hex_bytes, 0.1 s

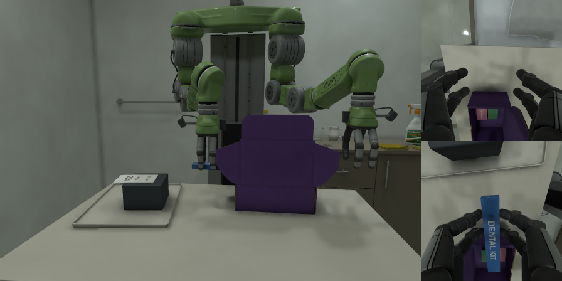R -9 224 897, -1 100 0, 9 0 100, 23, tips 18 -20 146, 18 19 146, -18 19 146, -18 -19 147. L 410 199 837, 0 100 0, -14 0 -99, 80, tips 18 48 147, 18 -48 147, -18 -48 147, -18 48 147. Base. Camera 341, 0 17 99, 100 0 0

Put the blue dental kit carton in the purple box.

6D983E807811800812EF88008008008008008008008008008008008008048018028008008005CD800800800800800800800800800800800800800800800
